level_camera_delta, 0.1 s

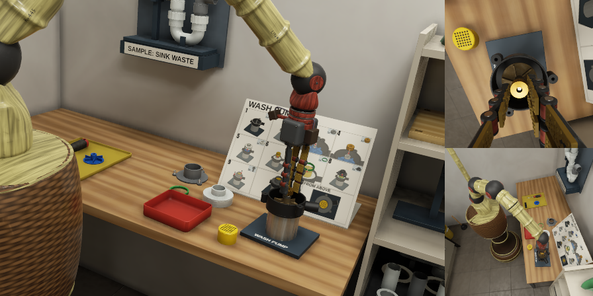R 227 510 1120, -1 100 0, 66 1 76, 26. Base. Camera 666, 4 36 93, 99 -11 0

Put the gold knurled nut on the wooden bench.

R500500501500441500497 B500500500
